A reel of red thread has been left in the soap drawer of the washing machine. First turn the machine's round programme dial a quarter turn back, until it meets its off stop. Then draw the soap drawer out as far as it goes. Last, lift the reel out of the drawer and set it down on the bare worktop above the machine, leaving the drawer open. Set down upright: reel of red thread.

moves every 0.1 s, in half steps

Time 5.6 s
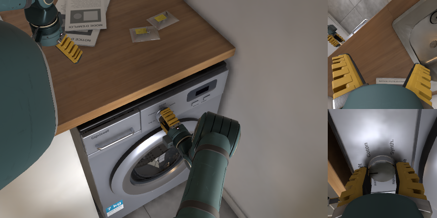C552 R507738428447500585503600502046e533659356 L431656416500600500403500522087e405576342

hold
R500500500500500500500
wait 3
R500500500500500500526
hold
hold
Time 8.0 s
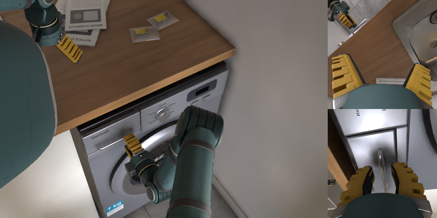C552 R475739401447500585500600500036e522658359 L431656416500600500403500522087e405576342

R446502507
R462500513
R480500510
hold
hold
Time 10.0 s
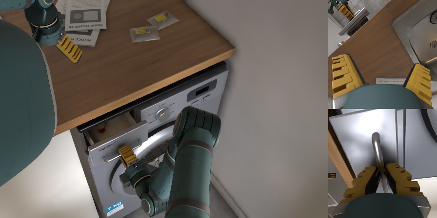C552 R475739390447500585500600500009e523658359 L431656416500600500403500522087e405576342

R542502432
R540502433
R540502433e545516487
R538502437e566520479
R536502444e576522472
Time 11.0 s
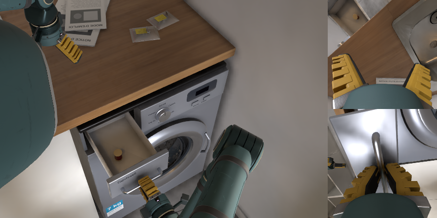C552 R491739364447500585500600500009e546665350 L431656416500600500403500522087e405576342

hold
hold
R502502496500500500524
R503500498
R512498486494500499500
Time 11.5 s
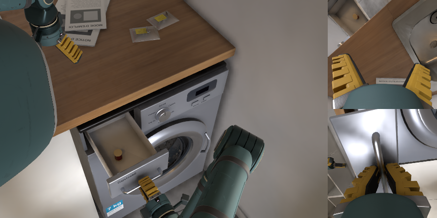C552 R491739364447500585500600500009e546665350 L431656416500600500403500522087e405576342

R524494475489500498500
R538486464479500495500
R540474466472502496500
R526464488468502494500
R514456505465502493500
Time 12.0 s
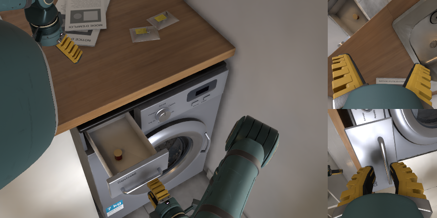C552 R498734358448519583504598480032e551651349 L431656416500600500403500522087e405576342

R510452510464502494500
R509452509464502494500
R508452511465502493500
R508452511465502493500
R507456512464502494500
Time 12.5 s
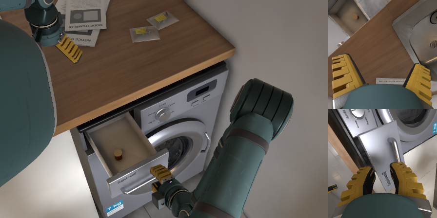C552 R501721361452549573509586449032e546618345 L431656416500600500403500522087e405576342

R503458515464502494500
R495464521464500494500
R488472528462500493500
R480482537462500493500
R472492543464500494500
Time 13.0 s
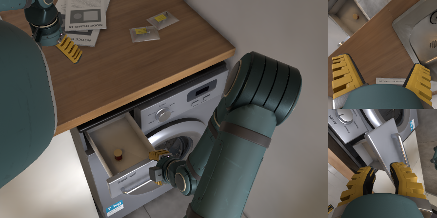C552 R499712367456573553512563423032e538594335 L431656416500600500403500522087e405576342

R467498546464498494500
R463500547462498493500
R460500547464498492500
R455500547464498492503
R453500547465498493500
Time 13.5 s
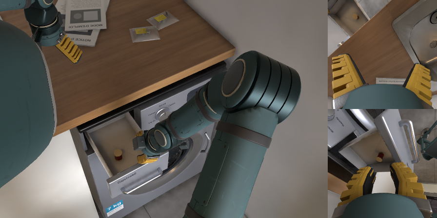C552 R488712380461589525517533407032e539597337 L431656416500600500403500522087e405576342

R451500545464496494507
R449500542465496493500
R451502538468496494500
R458502528475496496500
R474500519483498497500
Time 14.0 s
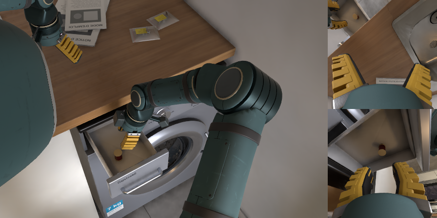C552 R475712391466594496521504402041e537612347 L431656416500600500403500522087e405576342

R487500509492500499500
hold
hold
hold
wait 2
R496514498
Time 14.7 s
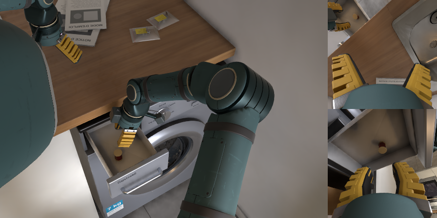C552 R473712392466594493521500402041e536614348 L431656416500600500403500522087e405576342

R492530496
R488548494
R487558492
R486560491
R488552494
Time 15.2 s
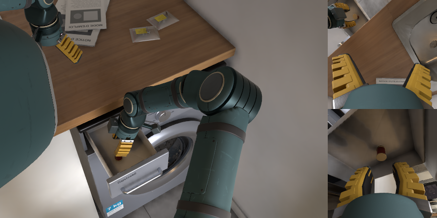C552 R470725391466594493521500402041e532621352 L431656416500600500403500522087e405576342

R493544498
R497536500
R498534501
R497532502
R497530502
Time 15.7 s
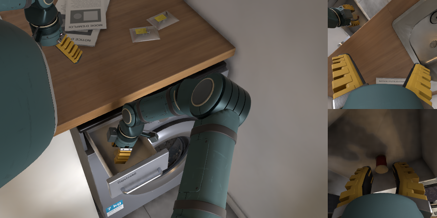C552 R469735390466594493521500402041e529628355 L431656416500600500403500522087e405576342

R498526501
R500514500
hold
hold
R500500500500500500475
hold
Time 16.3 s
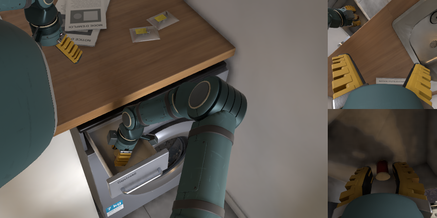C552 R469738391466594493521500402041e529631356 L431656416500600500403500522087e405576342

hold
hold
hold
hold
R500500500500500500493
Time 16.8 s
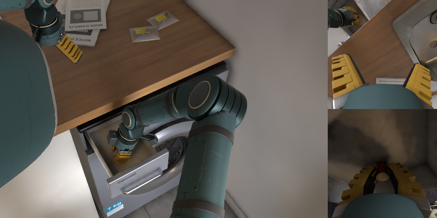C552 R469738391466594493521500402019e529631356 L431656416500600500403500522087e405576342

hold
hold
R500482500
R500460500
R500432500
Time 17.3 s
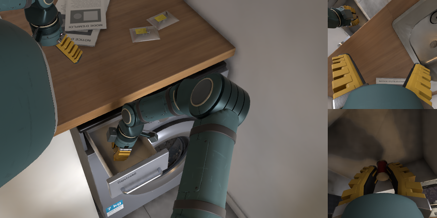C552 R469733391466594493521500402019e529628355 L431656416500600500403500522087e405576342

R498412501
R500402503
R502394506
R503394515
R505396524
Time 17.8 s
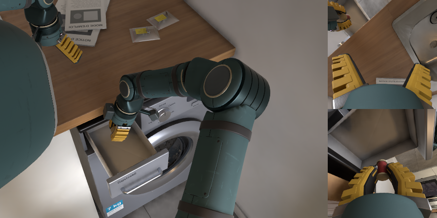C552 R469705393466594493521500402019e533611348 L431656416500600500403500522087e405576342

R506398532
R507404540
R505418558
R503438579
R500468599
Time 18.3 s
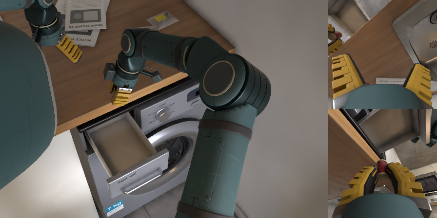C552 R470683409466594493521500402019e532606346 L431656416500600500403500522087e405576342

R500494604
R499512600
R498522588
R495534558
R496542528
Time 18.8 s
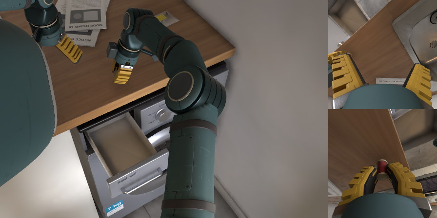C552 R470687430466594492521499402019e518625356 L431656416500600500403500522087e405576342

R499536508
R500524500
hold
R500504500
hold
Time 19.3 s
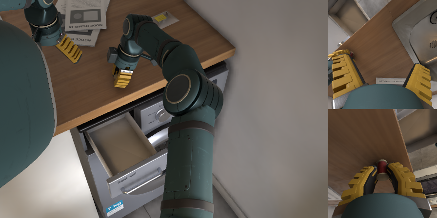C552 R469691431466594493521500402019e517628357 L431656416500600500403500522087e405576342

hold
R501502502500500500532
hold
hold
hold
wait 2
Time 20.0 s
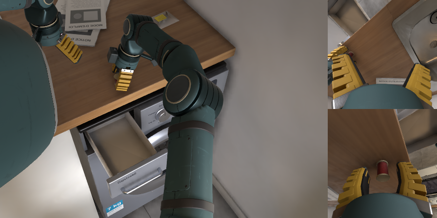C552 R470692431466594493521500402053e517628358 L431656416500600500403500522087e405576342

R499500498
hold
R503490500
R506472501
R512448496500500500507
